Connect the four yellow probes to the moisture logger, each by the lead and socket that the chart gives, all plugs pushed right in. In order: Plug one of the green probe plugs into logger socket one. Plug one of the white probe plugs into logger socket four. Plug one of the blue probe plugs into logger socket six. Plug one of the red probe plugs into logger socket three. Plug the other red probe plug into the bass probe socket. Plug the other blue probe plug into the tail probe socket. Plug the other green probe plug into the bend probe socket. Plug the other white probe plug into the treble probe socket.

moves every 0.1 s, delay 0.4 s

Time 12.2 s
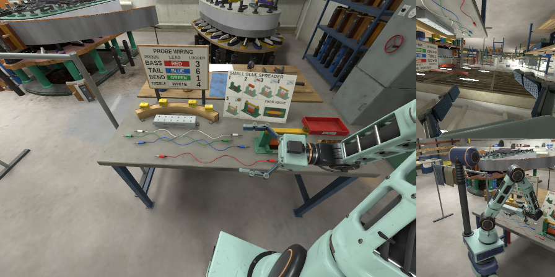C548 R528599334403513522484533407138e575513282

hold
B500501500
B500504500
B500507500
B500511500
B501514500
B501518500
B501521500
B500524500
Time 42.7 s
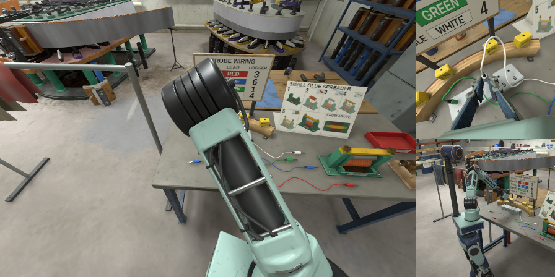C548 R533647411523571566594502465015e499535305

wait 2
R501502501
R501503501
R501505500
R500506500
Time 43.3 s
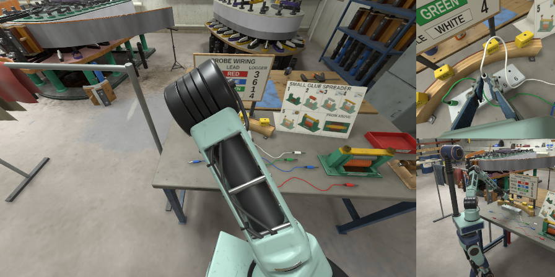C548 R533647412523571567594502465015e499535306

R500507500
R500507500
R500505500
R500503500
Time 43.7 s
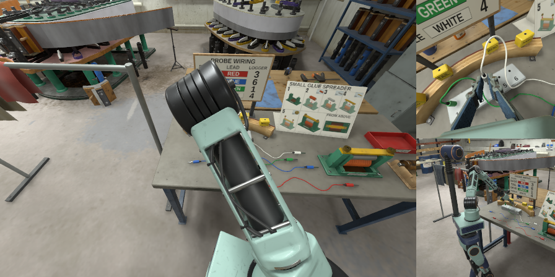C548 R533649412523571566594502465015e499536307

hold
hold
hold
R500501500
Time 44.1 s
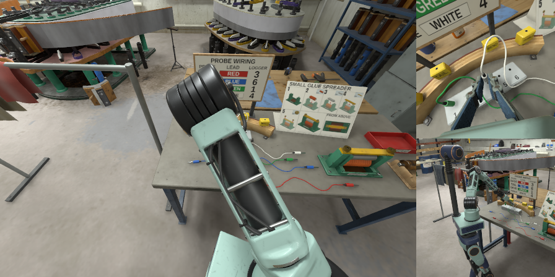C548 R533651412523571566594502465015e499538308

R500504500
R500508500
R500512499499501500500
R500515499
R499517499498500500500
R499520498497500501500
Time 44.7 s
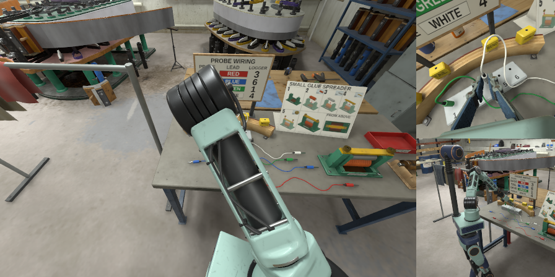C548 R533652412523571566594502465015e499539309

R499521498496500501500
R499516498
R500510498
R500507499498499500500
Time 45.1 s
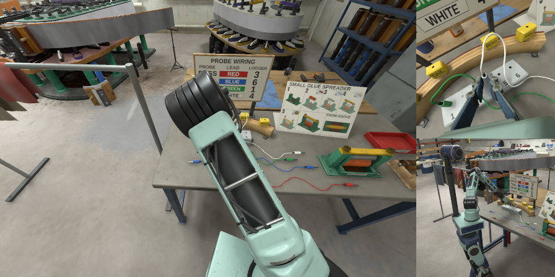C547 R533655413524570567593502465015e498541311

R500502500499499500500
R500497500500500499500
R500496501
R500496501500500500500
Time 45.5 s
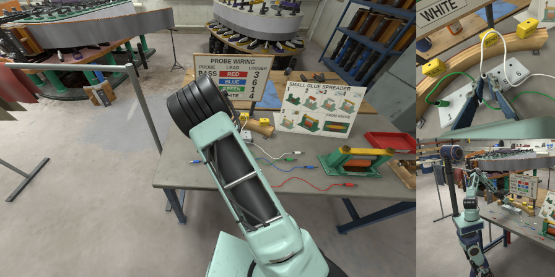C548 R533658413524571567593502464015e498543312

hold
hold
hold
R500499500501500500517
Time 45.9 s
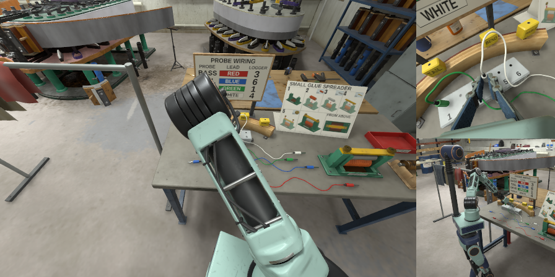C548 R533658412524571566594501465015e497542310

R500501500
R499502499
R499503497
R499499497
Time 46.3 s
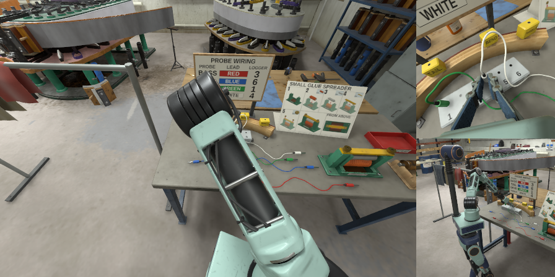C548 R533658412523572566594502465015e498542311

R499497496
R498494493500500499500
R497490490499499498500
R497484486497497495500
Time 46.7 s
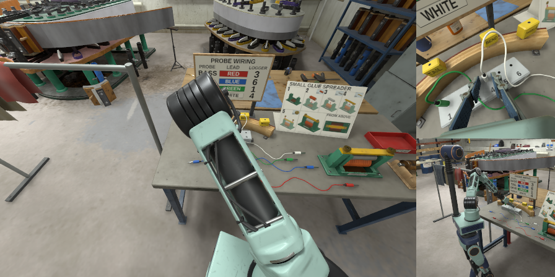C548 R533658412523571566594502465032e498542311

R499480482495496491500
R504476476491493487500
R509474473488491484500
R518476471486489482500
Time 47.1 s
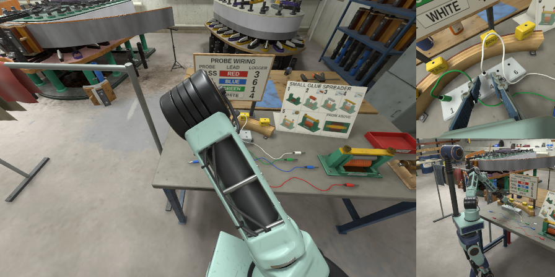C548 R532654408524571566594500466032e496540308

R524480471485488481500
R531485473484487481500
R536488474483487482500
R540493476482487483500
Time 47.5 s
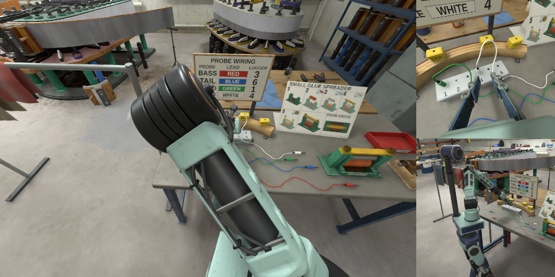C548 R535643398531574559595476480032e491533297

R542497477482487484500
R542500480482486485500
R542503481481486486500
R543505482481486486500
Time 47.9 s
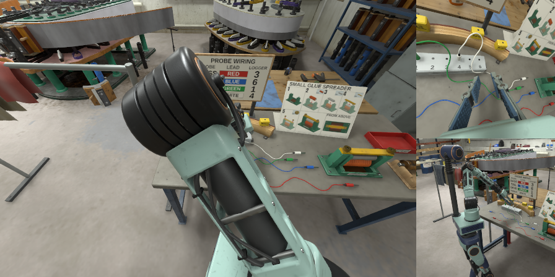C548 R549637386541577548586449508032e494527291

R543507483481486487500
R542509484480486488500e513506519
R543511485480486488500e513510521
R542514486480486489500e514512523
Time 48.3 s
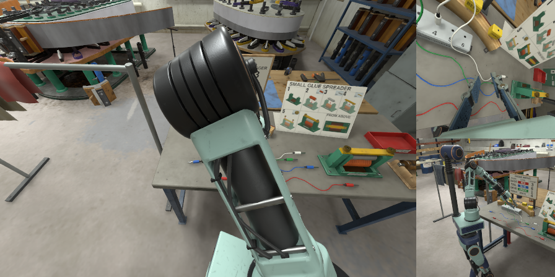C548 R568638377550579537567438541032e501524294

R541516487479487489500
R541518488478487490500
R539520490478487491500
R536523491478488492500
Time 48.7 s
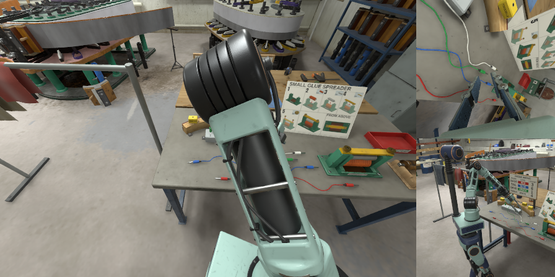C548 R587642370558578525543445571032e508526302

R532526492478488493500
R526525494480489495500
R520523496483491496500
R513517497488494497500
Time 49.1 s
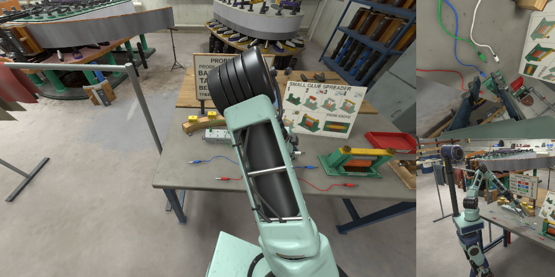C548 R605651366566574512519468593032e515534314

R506510499493497499500
R503504499
R501502500499500500500
hold
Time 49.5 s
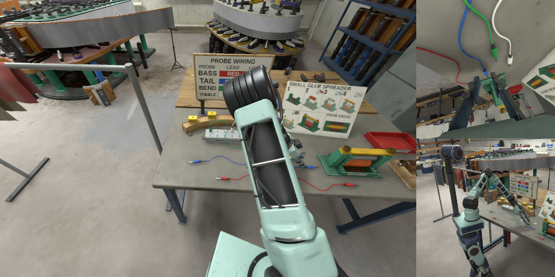C548 R615662363570571501503495600032e523545324

hold
hold
R504501500
R508504500
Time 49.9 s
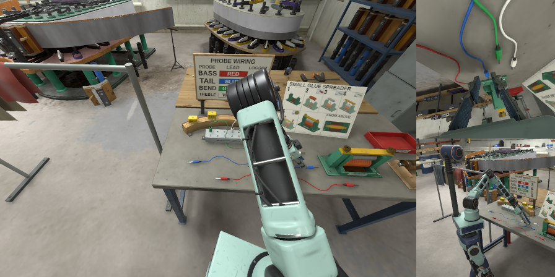C548 R616664363571570499502500600032e525547326

R514508500500501500500
R518511499
R519512499500501500500
R518511499
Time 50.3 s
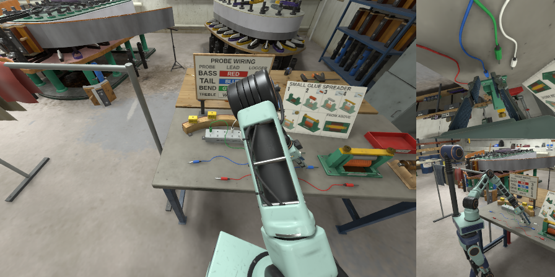C548 R618664363571570499502500600032e525548327

R514511500500501500500
R509509500
R504506500
R501503500
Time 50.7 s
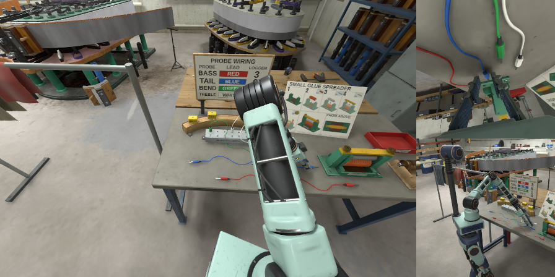C548 R625669363571570497504500600032e530552330

hold
R500501500
R500501500500500500468
hold
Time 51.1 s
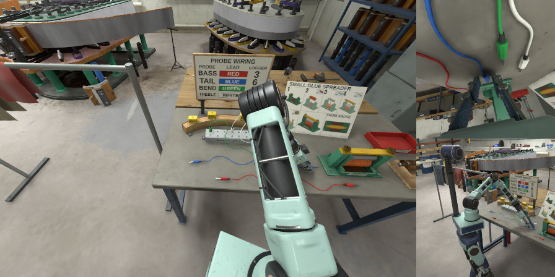C548 R629672363571570496505500600032e533556332

R500502500
hold
hold
hold
hold
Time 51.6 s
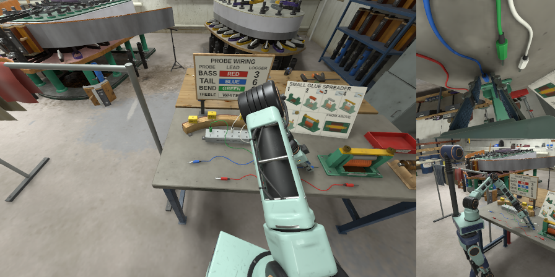C548 R629672363571570497504500600023e533557332

hold
R500498499
R500494499501500500500
R498485500506501501500
R494477500511502502500
R489470501516503504500
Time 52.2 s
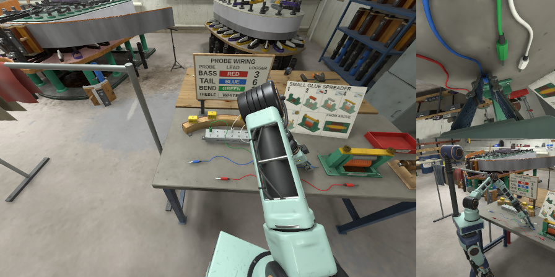C548 R629673363571570497504500600015e533557332

R486466502520504506500
R481465505522506508500
R476466509523507510500
R472470513523507512500
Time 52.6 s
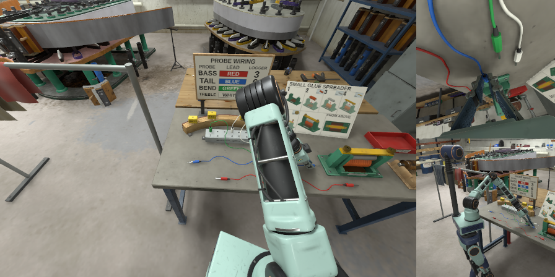C548 R627667363570571502506491599015e530551329

R469472517523507514500
R467476520521507516500
R465480523519507517500
R465483525518508518500
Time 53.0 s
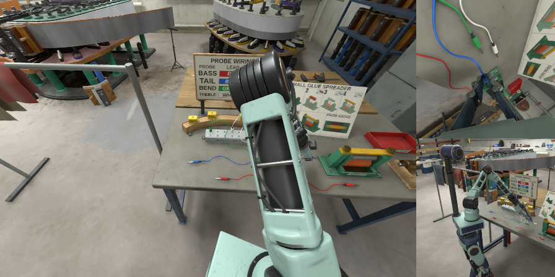C548 R619651365562576521516461591015e525535318

R463486526517508520500
R462489527516507521500
R462491528515507522500
R462495529513507523500
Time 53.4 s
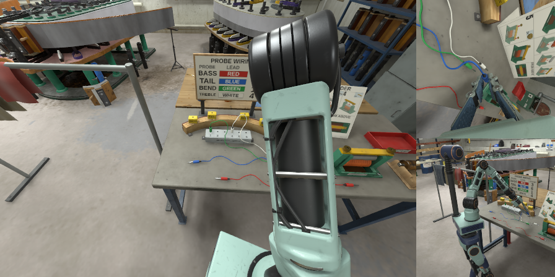C548 R604640373547578541538441571015e529521305

R462497529512507524500
R463501529510507526500
R464504529508506526500
R466508530507506527500
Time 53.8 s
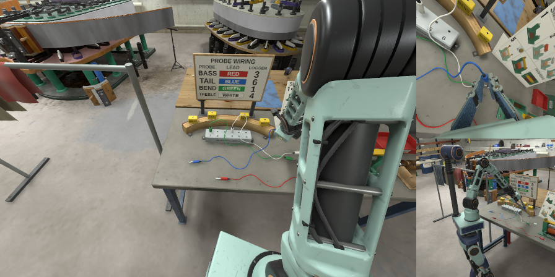C548 R588635385529578555564442550015e540513296

R467512529505505526500
R473516525503504523500
R479520521501503519500
R486520515501501513500
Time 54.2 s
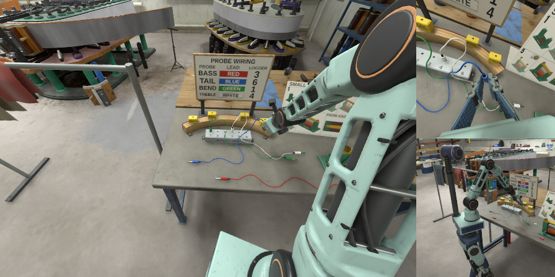C548 R572634398507576564587464534015e558515296

R492518509501501508500
R496513504
R499508501
hold
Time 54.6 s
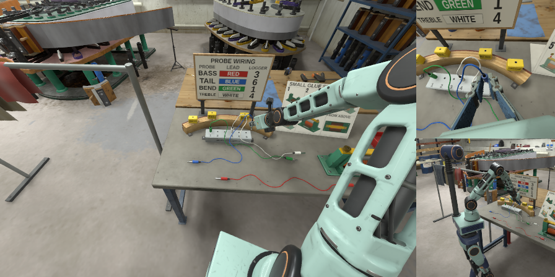C548 R559640409487573568596493526015e578526301

R500501500
hold
hold
hold
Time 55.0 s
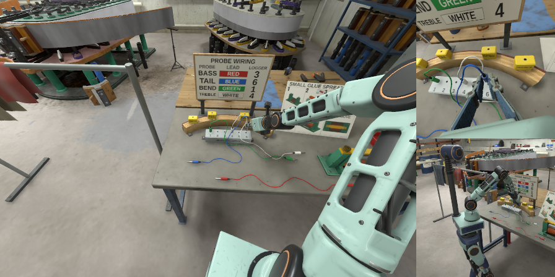C548 R557646411482571568597500525015e583532305

R499502500
R499504500
R499506500
R499507500
R499507500
